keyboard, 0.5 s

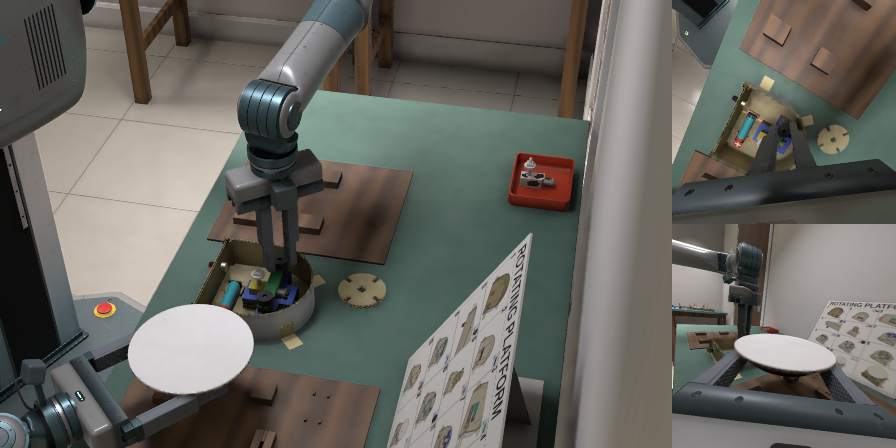R -202 996 973, 83 0 56, 56 0 -83, 114. L -103 1037 1213, 0 100 0, 91 0 42, 22. Base. Camera 1093, -1 63 78, 100 2 0

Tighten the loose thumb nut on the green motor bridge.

R> f1 x3 L> e61 x22
